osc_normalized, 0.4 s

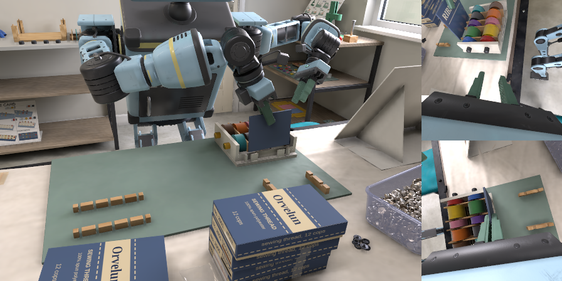R 507 153 130, -3 47 -88, 100 6 0, 3. L 317 352 106, 37 -56 -74, -91 -6 -41, 32. Base. Camera 1232 -224 454, -86 27 -44, 28 96 2

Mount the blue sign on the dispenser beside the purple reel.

[-0.004, 0.000, -0.027, 0.012, 0.007, 0.002, 1.00, 0.000, 0.000, 0.000, 0.000, 0.000, 0.000, 0.41, 0.000, 0.000, 0.000]
